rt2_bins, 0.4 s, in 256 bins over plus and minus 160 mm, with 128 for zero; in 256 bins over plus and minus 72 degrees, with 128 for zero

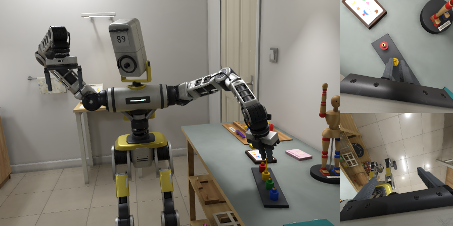R 282 -289 398, 0 0 -100, 0 -100 0, 110. L 509 472 105, -19 33 -92, 86 51 0, 17. Base. Camera 1483 -9 559, -96 11 -24, 13 99 -5

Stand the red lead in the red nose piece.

0 128 128 128 128 128 128 0 91 145 152 128 128 128 215 128 128 128
